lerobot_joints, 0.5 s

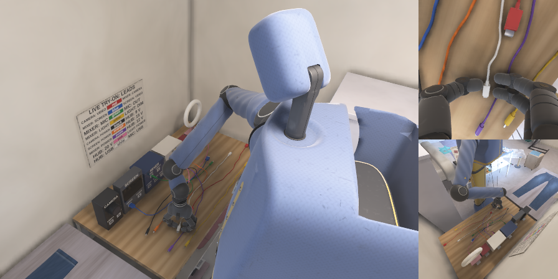R joints 48 60 -94 120 -62 -40 -46, 430 -323 2, 3 -2 -100, -99 -12 -3, 19, tips 0 -21 159, 15 20 160, -15 20 159. Torso joints 915. Base. Camera 96 514 1234, 19 -76 -61, -96 -28 4
{"j1.pos": 48.1, "j2.pos": 59.5, "j3.pos": -94.3, "j4.pos": 119.9, "j5.pos": -61.6, "j6.pos": -39.8, "j7.pos": -45.6, "grip.pos": 12, "thumb_x.pos": 0.0, "thumb_y.pos": -21.2, "thumb_z.pos": 158.6, "index_x.pos": 15.2, "index_y.pos": 19.8, "index_z.pos": 159.8, "middle_x.pos": -15.2, "middle_y.pos": 19.9, "middle_z.pos": 159.0, "t1.pos": 914.5, "forward.pos": 0.0, "left.pos": 0.0, "turn_left.pos": 0.0}

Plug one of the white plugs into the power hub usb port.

{"j1.pos": 47.9, "j2.pos": 59.5, "j3.pos": -94.3, "j4.pos": 120.1, "j5.pos": -61.2, "j6.pos": -40.4, "j7.pos": -45.6, "grip.pos": 5, "thumb_x.pos": 0.0, "thumb_y.pos": -14.2, "thumb_z.pos": 158.7, "index_x.pos": 15.2, "index_y.pos": 10.8, "index_z.pos": 160.2, "middle_x.pos": -15.2, "middle_y.pos": 20.6, "middle_z.pos": 160.2, "t1.pos": 914.2, "forward.pos": 0.0, "left.pos": 0.0, "turn_left.pos": 0.0}
